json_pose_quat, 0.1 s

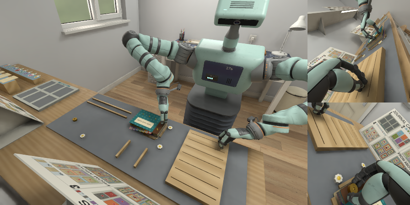R 477 -166 874, 0 0 -100, 92 40 0, 20, tips 13 21 104, 20 51 106, 6 55 106. L 481 96 858, 24 -34 -91, -51 76 -41, 0, tips 12 -43 103, 22 -40 101, 2 -40 104. Base. Camera 957 35 1345, -72 -38 -58, -48 88 2
{"right": {"position": [0.477, -0.166, 0.874], "rotation": [0.001, 0.549, 0.836, 0.002], "gripper": 0.020, "thumb": [0.013, 0.021, 0.104], "index": [0.020, 0.051, 0.106], "middle": [0.006, 0.055, 0.106]}, "left": {"position": [0.481, 0.096, 0.858], "rotation": [0.065, -0.284, 0.935, -0.201], "gripper": 0.000, "thumb": [0.012, -0.043, 0.103], "index": [0.022, -0.040, 0.101], "middle": [0.002, -0.040, 0.104]}, "base": [0.000, 0.000, 0.000]}

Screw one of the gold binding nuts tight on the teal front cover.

{"right": {"position": [0.476, -0.167, 0.872], "rotation": [-0.002, 0.550, 0.835, 0.000], "gripper": 0.000, "thumb": [0.015, 0.043, 0.097], "index": [0.018, 0.041, 0.102], "middle": [0.005, 0.046, 0.101]}, "left": {"position": [0.481, 0.096, 0.854], "rotation": [0.063, -0.285, 0.936, -0.199], "thumb": [0.008, -0.037, 0.104], "index": [0.021, -0.040, 0.101], "middle": [0.002, -0.042, 0.106]}}
